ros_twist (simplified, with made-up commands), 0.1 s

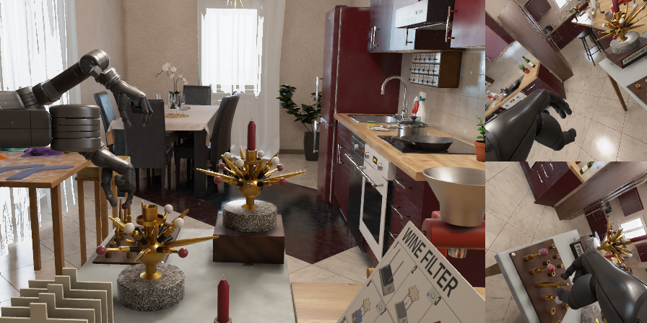R 429 26 1019, 3 -34 -94, 99 11 0, 9, tips 15 30 124, 15 64 125, 6 44 74, -10 40 66, -22 39 60. L 490 334 1183, 9 -2 -100, -98 18 -9, 27, tips 15 -26 124, 24 -68 125, 7 -68 125, -10 -40 66, -21 -39 60. Base. Camera 397 -1275 1391, 26 94 -20, 96 -26 2

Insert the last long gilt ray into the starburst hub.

right_twist: {linear: {x: -0.003, y: 0.003, z: -0.028}, angular: {x: 0.00, y: 0.00, z: 0.00}}
right_gripper: {position: 0.008}
right_thumb: {thumb_x: 0.000, thumb_y: 0.000, thumb_z: 0.000}
right_index: {index_x: 0.000, index_y: 0.000, index_z: 0.000}
right_middle: {middle_x: 0.000, middle_y: 0.000, middle_z: 0.000}
right_ring: {ring_x: 0.000, ring_y: 0.000, ring_z: 0.000}
right_little: {little_x: 0.000, little_y: 0.000, little_z: 0.000}
left_twist: {linear: {x: 0.000, y: 0.000, z: 0.000}, angular: {x: 0.00, y: 0.00, z: 0.00}}
left_gripper: {position: 0.027}
left_thumb: {thumb_x: 0.000, thumb_y: 0.000, thumb_z: 0.000}
left_index: {index_x: 0.000, index_y: 0.000, index_z: 0.000}
left_middle: {middle_x: 0.000, middle_y: 0.000, middle_z: 0.000}
left_ring: {ring_x: 0.000, ring_y: 0.000, ring_z: 0.000}
left_little: {little_x: 0.000, little_y: 0.000, little_z: 0.000}
cmd_vel: {linear: {x: 0.000, y: 0.000}, angular: {z: 0.00}}
